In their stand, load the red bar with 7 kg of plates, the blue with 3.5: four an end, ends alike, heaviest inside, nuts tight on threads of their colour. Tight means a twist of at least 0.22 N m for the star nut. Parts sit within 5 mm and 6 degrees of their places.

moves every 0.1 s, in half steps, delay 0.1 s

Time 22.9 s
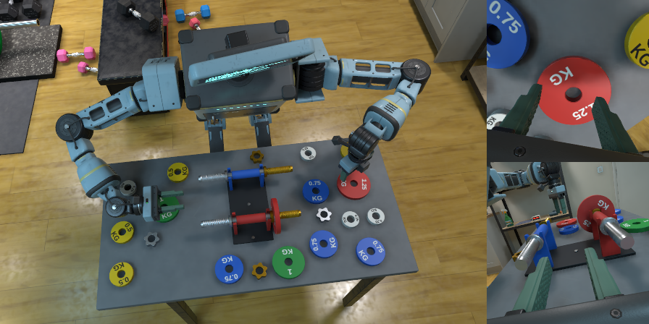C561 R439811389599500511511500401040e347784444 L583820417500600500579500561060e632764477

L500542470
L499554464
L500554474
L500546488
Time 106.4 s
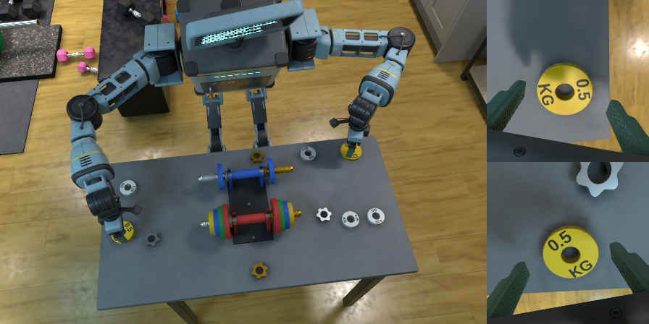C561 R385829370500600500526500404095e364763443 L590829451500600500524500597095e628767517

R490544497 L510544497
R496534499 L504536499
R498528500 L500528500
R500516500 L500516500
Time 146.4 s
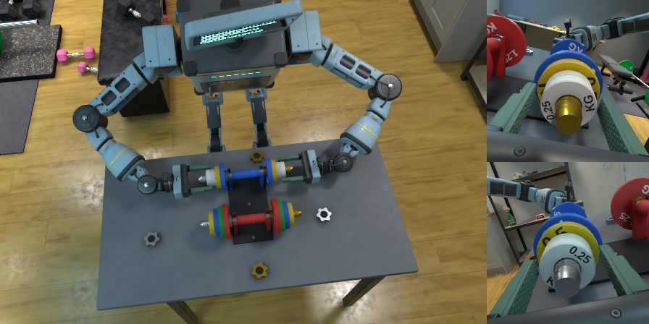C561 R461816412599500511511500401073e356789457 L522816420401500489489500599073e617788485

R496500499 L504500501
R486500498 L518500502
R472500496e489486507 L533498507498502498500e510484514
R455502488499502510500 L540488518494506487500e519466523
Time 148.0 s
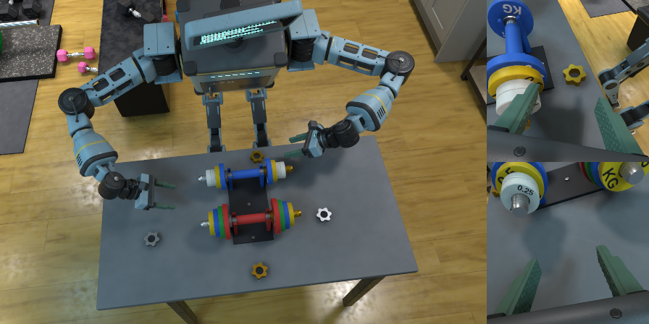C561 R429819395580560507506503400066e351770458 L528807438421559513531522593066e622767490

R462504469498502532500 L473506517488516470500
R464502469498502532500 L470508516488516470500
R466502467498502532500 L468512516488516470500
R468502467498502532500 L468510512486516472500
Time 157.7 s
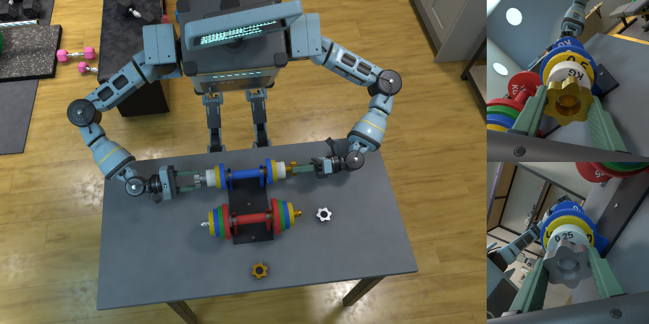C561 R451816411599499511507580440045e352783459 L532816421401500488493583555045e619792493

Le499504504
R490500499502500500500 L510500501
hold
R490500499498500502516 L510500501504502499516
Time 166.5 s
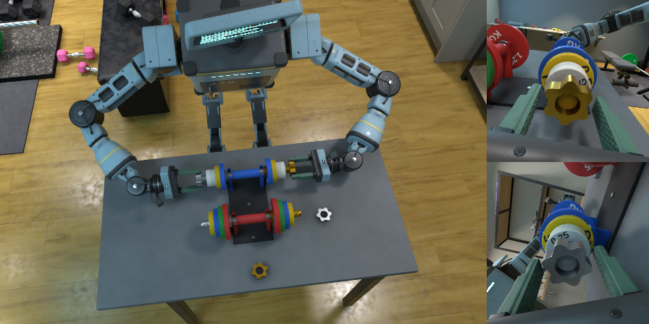C561 R452816411599500511506583445061e352788461 L530816421401500489489500599061e618793493

R502500500391500487500e501516508 L500500500609498513500
R502500500391500487500 L500500500608500511500
R500500500391500487500 L500500500609500513500e504476488
R500500500391500487500 L500500500609498513500
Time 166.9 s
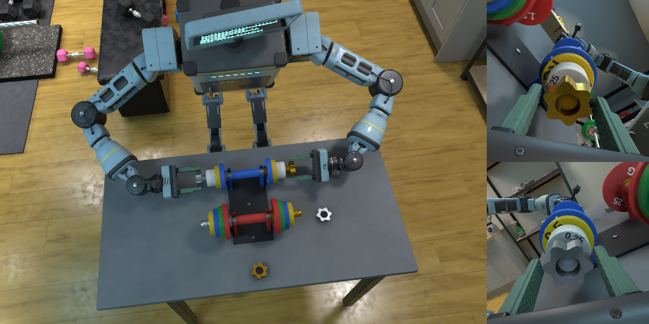C561 R452816411599500511511514402061e352792463 L530816421401500489493426567061e619789491

R500498500391500487500e503518508 L500500500608498511500
R500500500393500487500 L500500500610498511500
R500500500397500488500 L500500500605498512500
R500502500405498489460 L500500500595498511460
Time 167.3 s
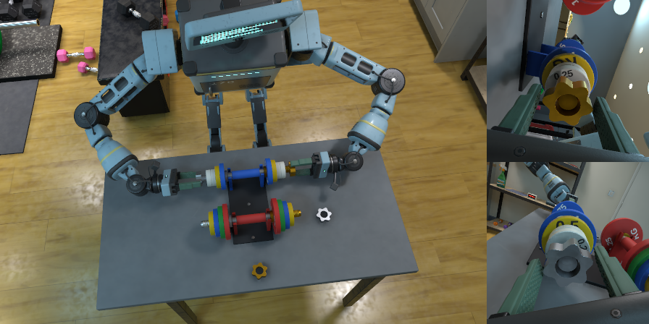C561 R452816411599500511508430429061e353798466 L530816421401500489502402481061e619784489

R500500500438498494460 L500500500562500506460e499484490
R500500500478500497460 L500500500520500503460
R500500500524500501490 L500500500474500496460
R500500500564500507490 L500500502439502492490
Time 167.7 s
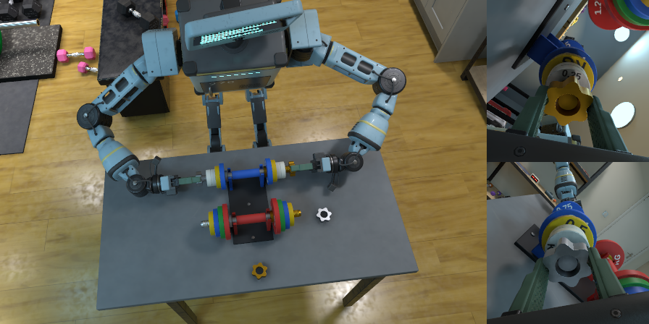C561 R452816411599500511506417445045e354800466 L530816421401500489504407463045e619782488

R500500500589500510490 L500500502413502490490
R500500500603500512500 L498500502397502488490
R500500500607500513500 L498500502391502487500e499516508
R500500500609500513500 L498502502391504487500
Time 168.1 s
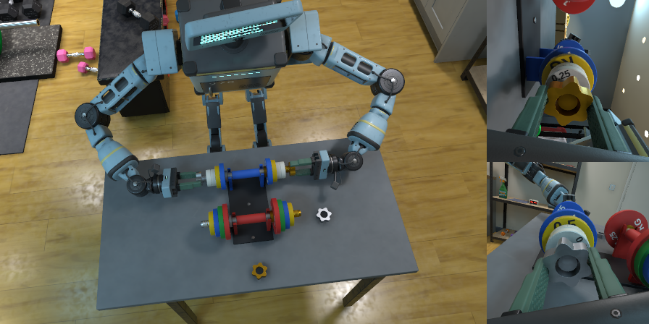C561 R452816411599499511511477403045e353796465 L530816421401500488496406535045e619786490

R500500500609500515500 L498502502391504485500
R500500500609500515500 L498502502391502485500
R500500500609500515500e498474488 L498502500391502485500e497514506
R500500500609500515500 L498502500391502485500
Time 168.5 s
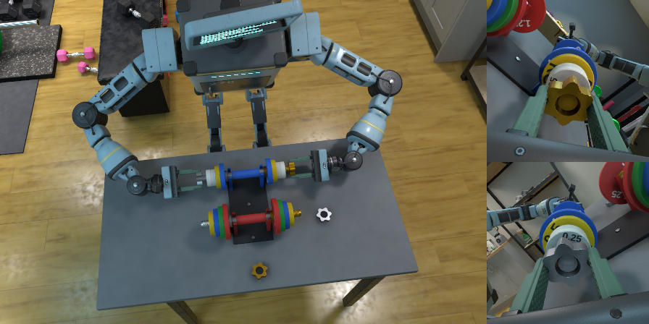C561 R452816411599499511510556418045e353792463 L530816421401499488489463592045e619791492

R500500500609500515500 L498502500391502485500
R500500500609500515500 L498502500391502485500
R500500500609498515500e500476486 L498502500391502485500e495516505
R500500500607498515500 L498502500393502485500
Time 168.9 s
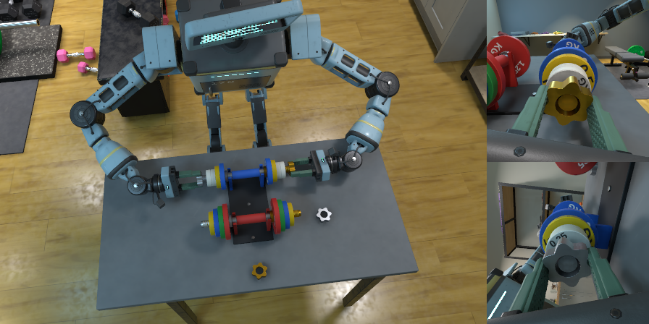C561 R452816412599499511503597477045e353789461 L530816421401499488488535593045e618795494

R500500500599498514500 L498502500401502484500
R500500500585498512500 L498502500415502486500
R500500500552498507500 L498502500449502491500
R500502500518498502500 L498502500482502496500
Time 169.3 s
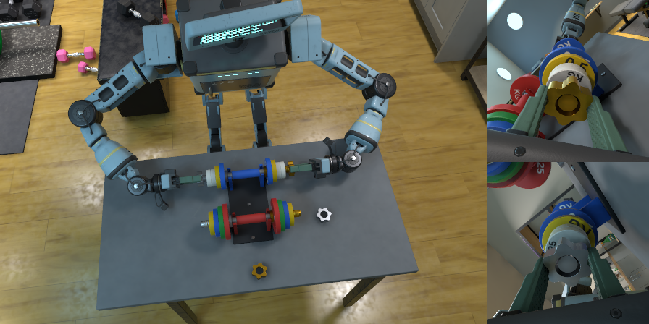C561 R453816411599499511496589546045e353785459 L530816421401499488493588548045e616800496

hold
hold
R500502500476498499516e500496498 L498502500524502499516
R500500500450498495500 L500502502550502503500
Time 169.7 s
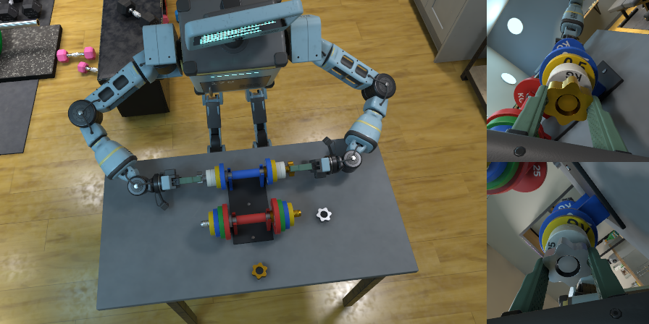C561 R453816411599499511496589545045e353785459 L530816421401499488493587548045e616800496

R500500500422498491500 L500500500578502507500
R500500500401500488500 L500498500600500510500
R500500500393500487500 L500500500608498511500
R500500500391500487500e499514508 L500500500609498513500e508474489
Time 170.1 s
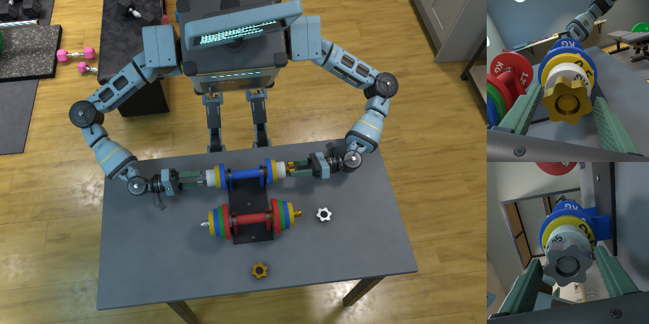C561 R453816411599500511503596473061e353789461 L530816421401500489489532594061e617796494

R500500500391500487500 L500500500611498513500
R500500500391500487500 L500498500609498513500
R500500500391500487500 L500498500609498513500
R500500500391500487500e503518508 L500500500609500513500e504476488
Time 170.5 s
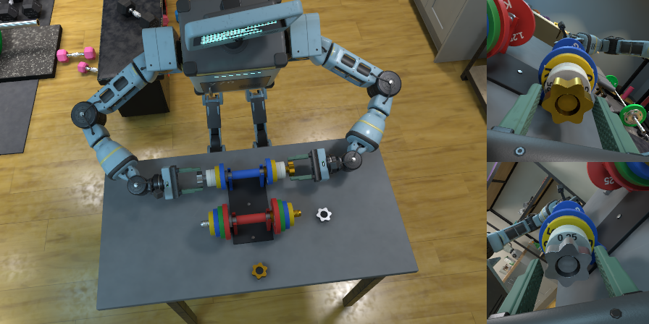C561 R453816411599500511510553416061e353792462 L530816421401500489489460591061e618792492

R500500500393500487500 L500500500609500513500
R500500500391500487500 L500500500610498511500
R500500500391500487500 L500502500610498511500
R500500500393500487500e505520509 L500500500607498513500e501478490
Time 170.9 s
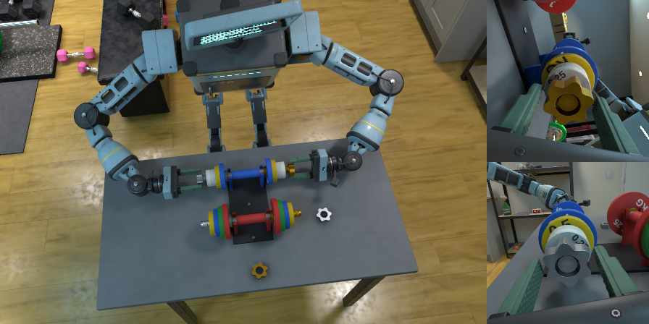C561 R453816411599500511510462408061e353798465 L530816421401500489497402520061e619787490

R500500500397500488500 L500500500603498512500
R500500500405500489460 L500500500593500511460
R502500500438500494460 L500500500562500506460
R502500500480500497460 L500500500522500501460
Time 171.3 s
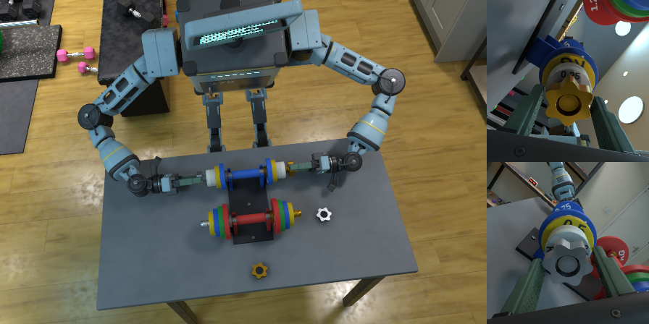C561 R453816412599500511506413450045e355802467 L530816421401500489505410456045e619783488

R500500500526500504460e497490494 L500500502476500497460
R500500500562500506490 L500500502438502494490
R502500500587500510490 L500500502411502490490e499512506
R502500500603500512490 L500500502395502488490
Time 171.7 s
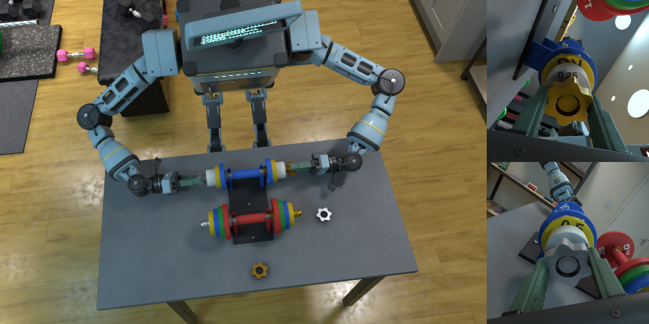C561 R453816412599500511509439421045e354799466 L530816421401500488501400493045e619785489

R502500500609500513500e496474487 L500500502389502487500
R502500500609500513500 L500500502389502487500
R502500500609500513500 L500500502391502485500
R502500500609500513500 L500500502391504485500e497516506
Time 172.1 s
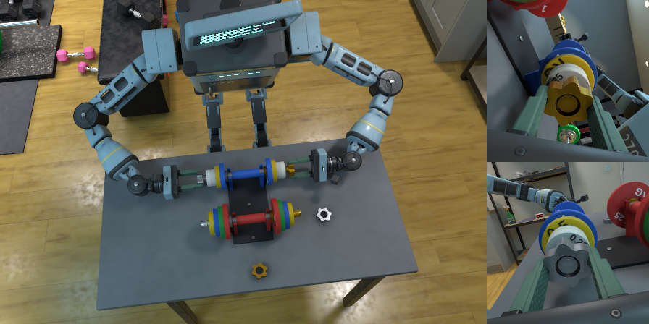C561 R453816411599500511511508401045e353795464 L529816421401500488493422562045e619789491

R502500500609500513500 L500502502391504485500
R502500500611500513500e498474488 L498502502389502485500
R502500500609500513500 L498502502391502485500
R502500500609500513500 L500502502391502485500e495516505
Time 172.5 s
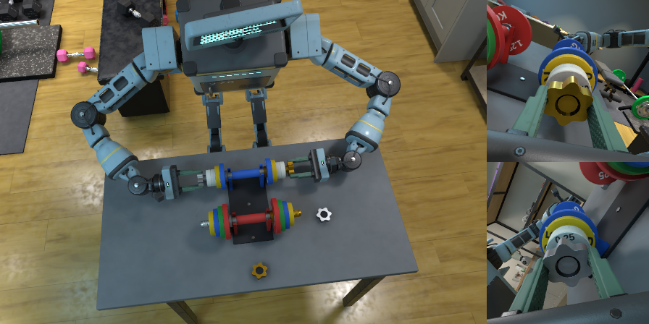C561 R453816411599499511507580440045e353791462 L529816421401500488488494599045e618793493

R502500500609500513500 L500502500391502485500
R502500500607500513500 L498502500393504485500
R500500500601498512500 L498502500399504486500
R500500500585498512500e502480488 L498502500415502488500
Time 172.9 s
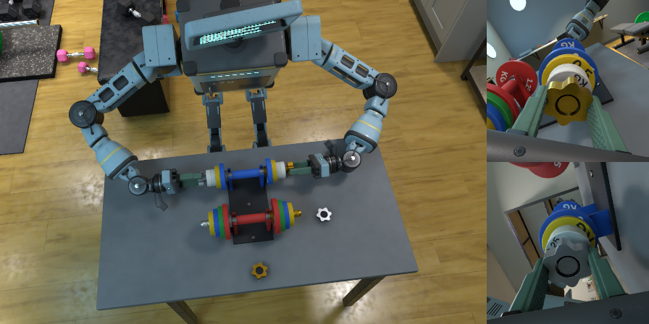C561 R453816411599499511498597526045e353786459 L529816421401499488491575565045e616800495

R500500500550500507500 L500502500451502491500
R500500500518500502500 L500502500482502496500
hold
hold
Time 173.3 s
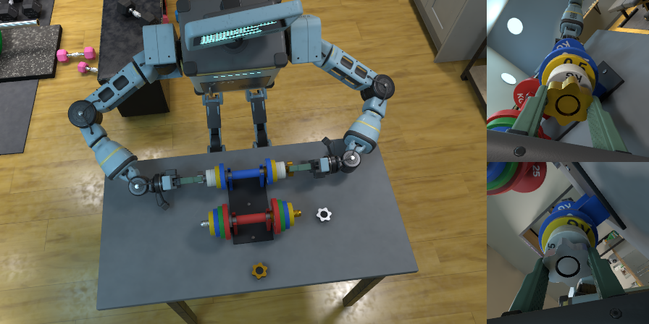C561 R453816411599499511495588547045e353784458 L529816421401499488493588546045e616802496

R500500500476498499516 L500502500524502499516
R500500500448498495500 L500502500552502503500
R500500500422500491500 L500498500580500507500
R500500500403500489500e499514508 L500498500600500510500
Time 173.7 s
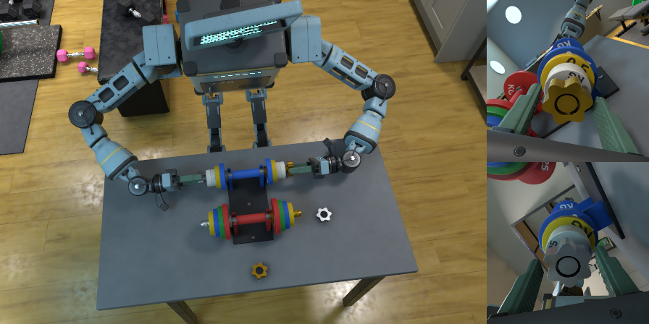C561 R453816411599500511499599513061e353787459 L529816421401500489492566575061e616799495

R500500502393500487500 L500500500605498512500
R500500500391500487500 L500500500609498513500e508472489
R500502500391500487500 L500500502609498513500
R500500500391500487500 L500500500609498513500
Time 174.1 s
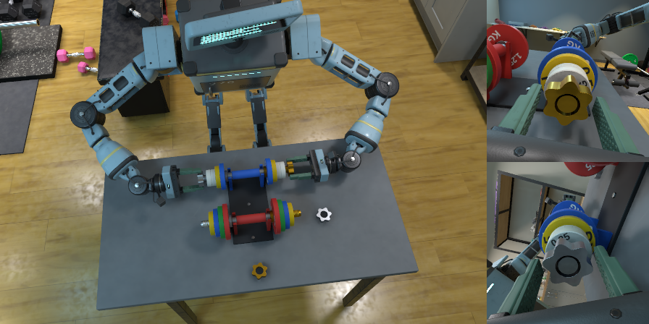C561 R453816411599500511507577436061e353791462 L529816421401500489489490599061e618794493

R500500500391500487500e501516508 L500500500609498513500
R500500500391500487500 L502498500609498513500
R500500500391500487500 L502500500609500513500e504476488
R500502500391500487500 L500500500609500513500
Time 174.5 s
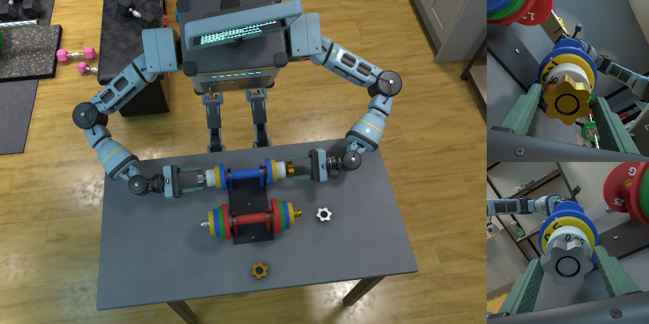C561 R453816412599500511511514402061e353794463 L529816421401500489492426566061e619791492

R500500500391500487500 L498500500608498511500
R500500500393500487500e505520509 L500500500608498511500
R500500500397500488500 L500500500605498512500
R500500498405500489460 L500500500595498511460e500480488
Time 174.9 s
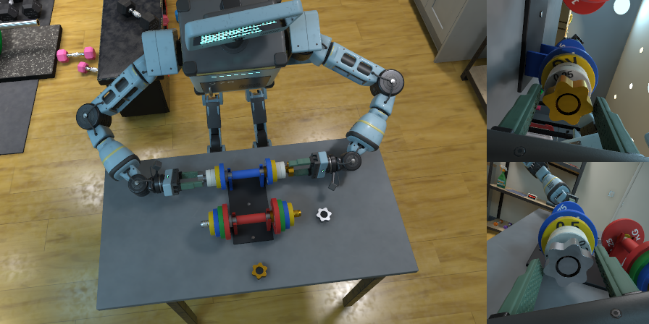C561 R453816412599500511508436423061e354799466 L529816421401500489501400490061e619786489

R500500500438500494460 L500500500562500506460
R500500500480500497460 L500500500520500503460
R500500500526500504460 L500502500474500496490
R502500500562500506490 L500502500439502492490
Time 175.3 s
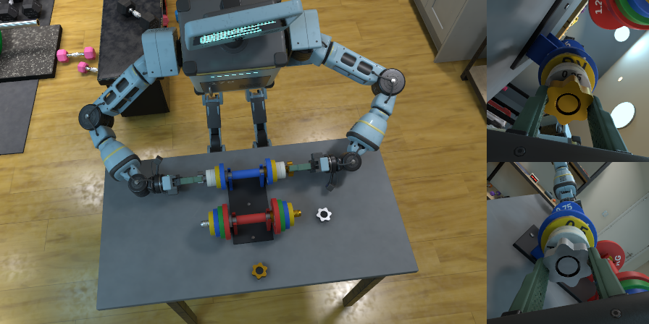C561 R453816412599500511506414449045e355802467 L529816421401500489505410458045e619783488

R502500500587500510490e494476487 L500502500413502490490
R502500500603500512490 L498500500397502488500
R502500500609500513500 L498500500391502487500e499516508
R502500500609500513500 L498500500391502487500
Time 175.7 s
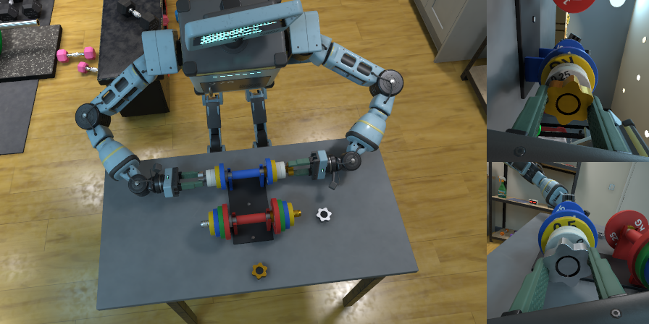C561 R453816412599500511510467406045e354798465 L529816421401500488497403524045e619788490

R502500500609500513500 L498500500391504485500
R502500500609500513500e498476488 L498500500391504485500
R502500500609500513500 L498500500389502487500
R502500500609500513500 L498500500389502487500e497516508
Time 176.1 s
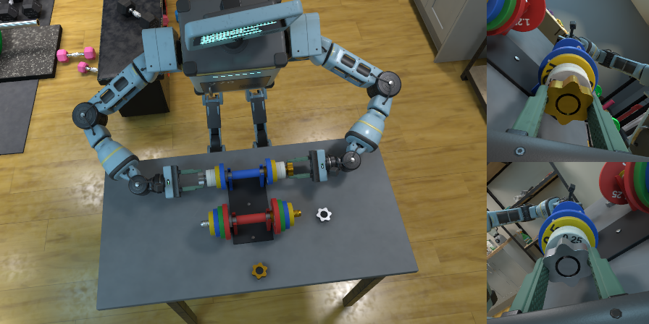C561 R454816412599499511510548413045e353793463 L529816421401500488490454588045e618792492

R502500500609500513500 L498500500391502487500
R502500500609500513500 L498500502391502487500
R502500500609498513500e502476486 L498500502391504485500
R502500500609498513500 L498500502393504485500
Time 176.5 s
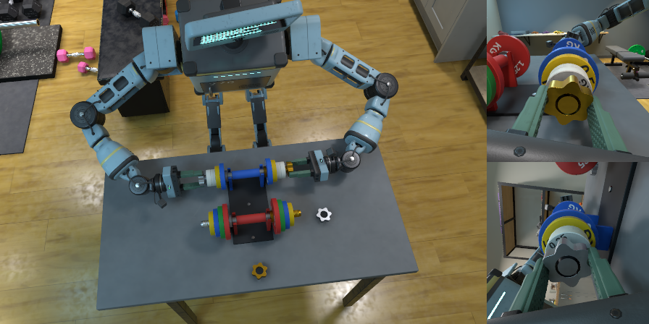C561 R454816412599499511502599487045e353788460 L528816421401500488489545589045e617798494

R500500500601498514500 L498500502401504486500e493518505
R500500500585498512500 L498500502415504488500
R500500500550498507500 L500500502448504493500
hold
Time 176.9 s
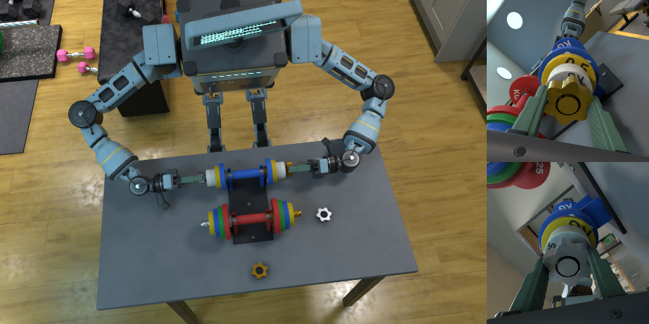C561 R454816412599499511496589546045e353785458 L528816420401499488493588547045e615802496

hold
hold
R500500500478500499516 L500500502524502501516
R500500500450500495500 L500500502550502503500
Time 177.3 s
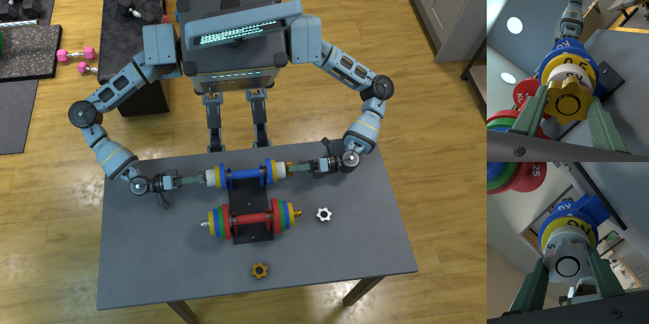C561 R454816412599499511496589545045e353785458 L528816420401499488493587548045e615802496

R500500500422498491500 L500500502578502507500e508474487
R500502500401498488500e501514504 L500500500599500512500
R500502500393500487500 L500500498607498513500
R500500502391500487500 L500500500610498511500
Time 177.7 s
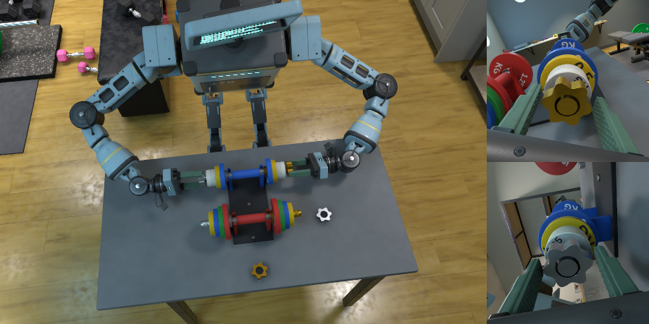C561 R454816411599500511503596473061e353788460 L528816421401500489489531594061e617797494

R500500502391500487500 L500500500609498513500
R500500500391500487500e501518508 L500500500609498513500e506474489
R500500500391500487500 L502500500609498513500
R500500500391500487500 L502500500609498513500
